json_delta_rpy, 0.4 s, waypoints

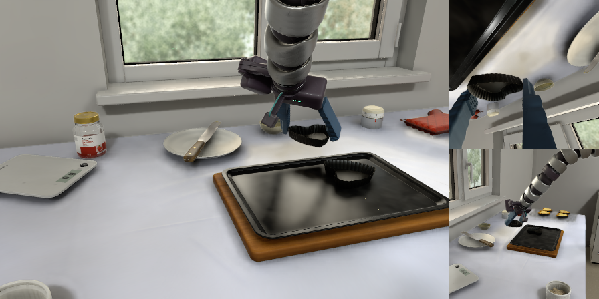R 756 170 83, 67 -8 -74, 22 97 10, 99. Camera -72 229 370, 91 11 -39, 12 -99 -1

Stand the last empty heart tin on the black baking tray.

{"arm": {"position": {"x": -125.8, "y": 49.0, "z": -0.2}, "rotation": {"roll": -0.7, "pitch": 0.1, "yaw": -8.9}, "grip": 0.81}}
